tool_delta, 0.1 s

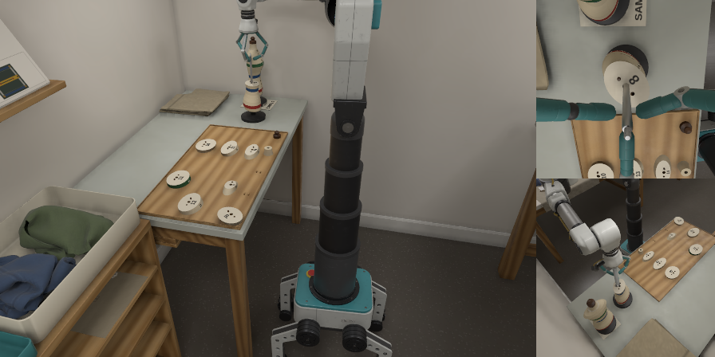R -95 591 1853, 0 100 0, 66 -1 -76, 22, tips 0 -17 167, 16 9 167, -14 10 167. Base. Camera 1652, -1 55 84, 100 3 0

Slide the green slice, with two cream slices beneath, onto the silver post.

R500500480500500500518t500491500i507505500m491504500 B500500500
